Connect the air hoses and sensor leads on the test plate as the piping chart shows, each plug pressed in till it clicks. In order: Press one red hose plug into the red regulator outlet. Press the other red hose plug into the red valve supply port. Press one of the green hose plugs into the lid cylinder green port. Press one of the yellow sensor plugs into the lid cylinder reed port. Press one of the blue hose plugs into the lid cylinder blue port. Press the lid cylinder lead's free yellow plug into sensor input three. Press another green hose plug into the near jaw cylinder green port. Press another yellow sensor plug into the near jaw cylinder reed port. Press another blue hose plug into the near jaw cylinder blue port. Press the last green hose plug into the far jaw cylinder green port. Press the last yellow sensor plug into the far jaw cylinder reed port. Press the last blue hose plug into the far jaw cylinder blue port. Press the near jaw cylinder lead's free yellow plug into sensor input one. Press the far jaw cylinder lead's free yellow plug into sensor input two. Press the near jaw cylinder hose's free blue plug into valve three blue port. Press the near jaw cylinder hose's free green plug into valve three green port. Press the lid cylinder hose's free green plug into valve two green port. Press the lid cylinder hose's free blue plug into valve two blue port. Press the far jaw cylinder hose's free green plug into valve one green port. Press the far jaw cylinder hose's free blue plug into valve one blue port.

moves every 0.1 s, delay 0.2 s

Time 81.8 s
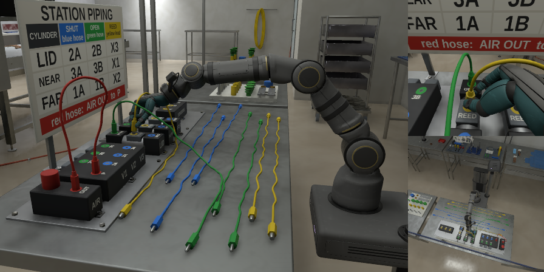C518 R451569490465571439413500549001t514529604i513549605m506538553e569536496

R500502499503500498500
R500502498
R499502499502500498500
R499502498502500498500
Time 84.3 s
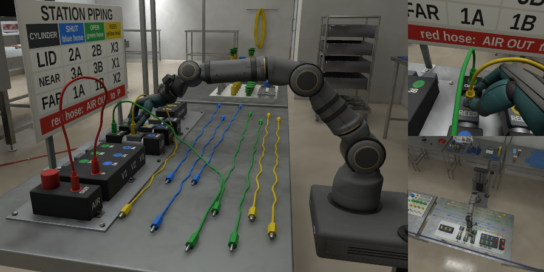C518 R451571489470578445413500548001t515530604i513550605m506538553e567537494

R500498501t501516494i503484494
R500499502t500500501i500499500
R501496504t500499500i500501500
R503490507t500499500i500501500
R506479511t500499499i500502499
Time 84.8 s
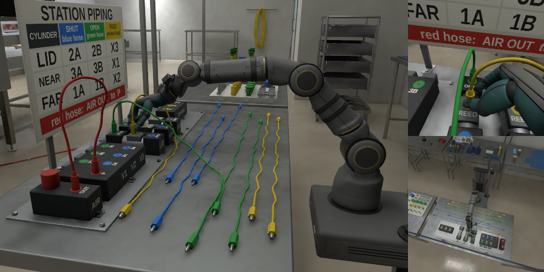C518 R451570489470578445413500548003t515529605i513550606m506538553e567537494

R509468516t500499499i500502499
R512457521501500500500t499495500i500505500m500499504
R516453526503499499500t498495500
R523461534508498497500m499499506
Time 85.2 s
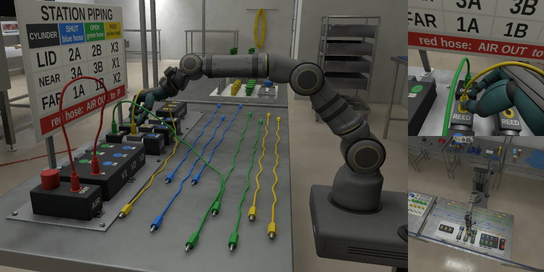C518 R452564492470578445412500548005t515527604i513552605m506538553e568536495

R531476543512497495500m499500505
R536489549516497493500t499500500m500500505
R539498551517497492500
R539502550518497492500m500500502
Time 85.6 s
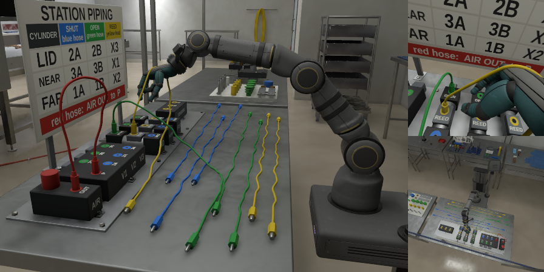C518 R458552501472582449412499547011t514523604i513556606m505536558e570535497

R539505550518497492500
R538505549518496492500
R538506550518496491500
R538506550518496492500
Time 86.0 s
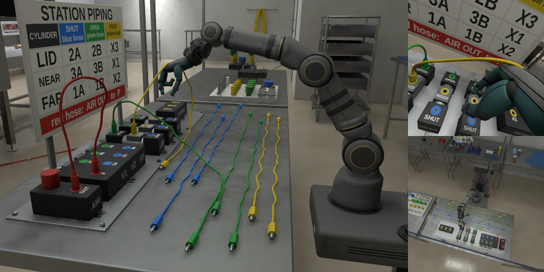C518 R473552521482593469410497543011t513523604i513557606m505536562e577531499

R538506550518497492500
R537506550518497492500
R537506550518497492500
R536507551517497492500
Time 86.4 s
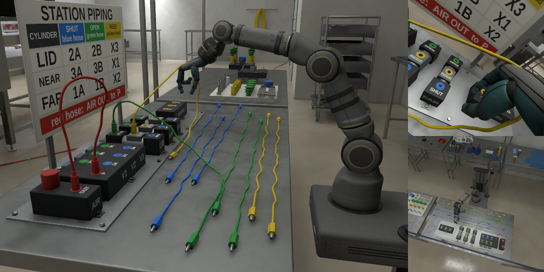C518 R487554539492599490407496538011t513523604i513557606m505536562e582528501

R536507551517497492500
R535507552517497493500
R534508551517497493500
R533508551517497493500
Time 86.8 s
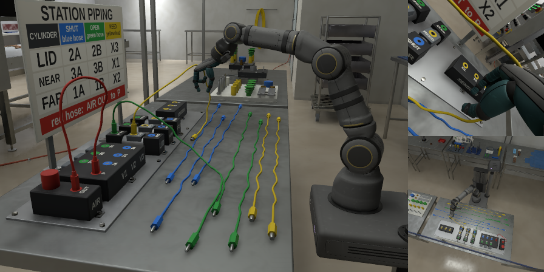C518 R498556556500600509406497534011t513523604i513557606m505536562e587527502

R533508552516497493500
R533509553516497493500
R532509553516497493500
R531510553516497493500
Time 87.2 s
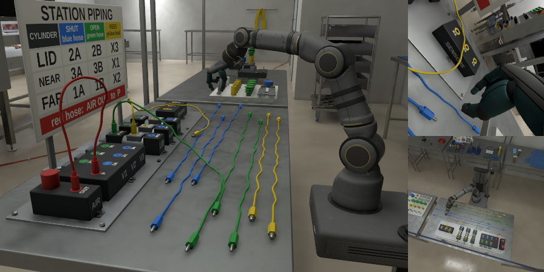C518 R510559575508595530405499530011t513523604i513557606m505536562e589526503

R531510554516497493500
R531510554516497493500
R531511553516498493500
R527518547514498494500
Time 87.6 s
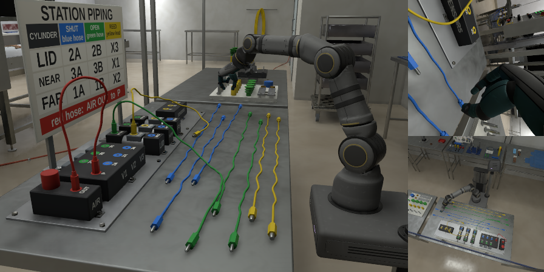C518 R523563596514586550403502526011t513523604i513557606m505536562e590527507

R522526539512498495500
R514531525
R508529513
R502519504502500500500
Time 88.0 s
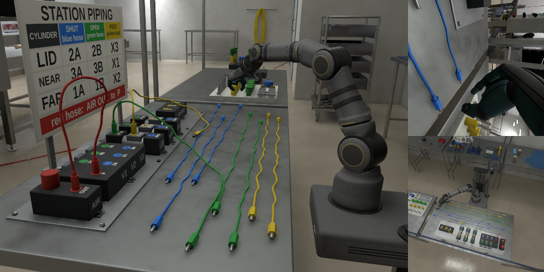C518 R533568614519575564403505523011t513523604i513557606m505536562e590529513

hold
hold
hold
hold
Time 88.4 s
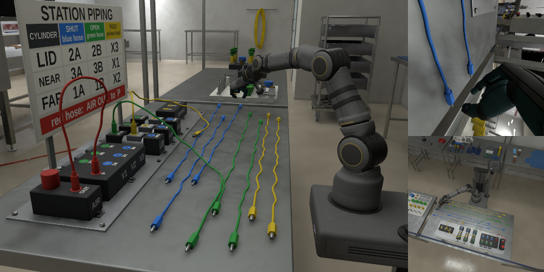C518 R535576618519572567403505523011t513523604i513557606m505536562e590530515

hold
R499500499
hold
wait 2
R501510503
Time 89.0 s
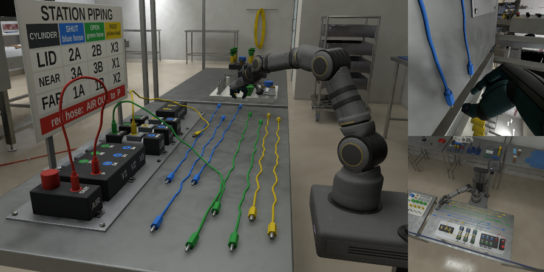C518 R535576617519572567403505523011t513523604i513557606m505536562e590530514

R502520505
R503528507
R502526507500500499500
R502521506
R501515504
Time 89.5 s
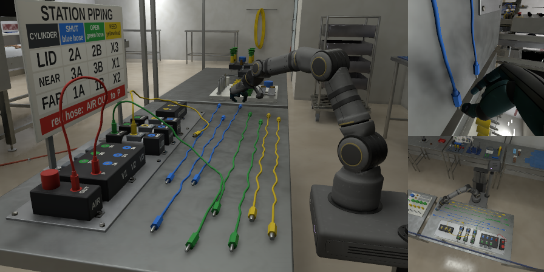C518 R535580618519572567403505523011t513523604i513557606m505536562e590531516

R501509503
hold
hold
hold
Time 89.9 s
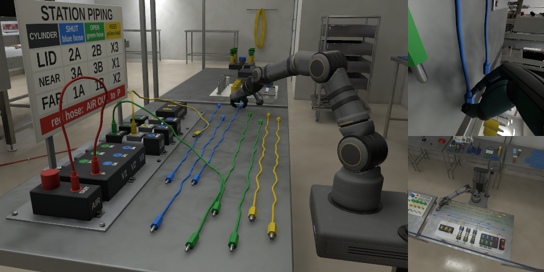C518 R536586620520571567403505523011t513523604i513556605m505536562e590532518

Rt499505500i500495500
hold
Rt500504500
Rt500504500i501494500
Rt500504500i501493500
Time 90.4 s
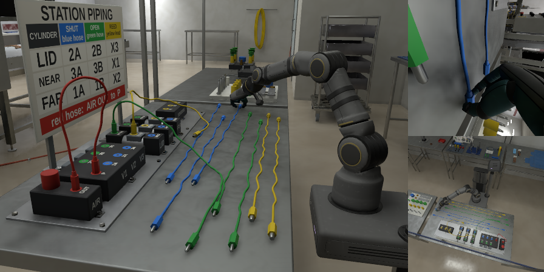C518 R536587620519571568403505523007t512526604i512555606m505536562e590532518

Rt500502500i501492499
Rt501505498i502492497
Rt502513495i503484494m500500498
Rt503521491i505476489m500500497
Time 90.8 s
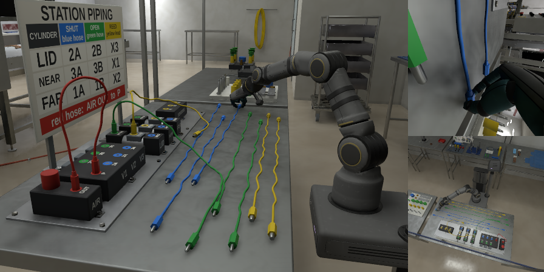C518 R536586620519571568403505523004t512528605i512553607m505536562e590532518

Rt503521491i505476489
Rt502520492m500500497
R501504500
R500498499m500500497
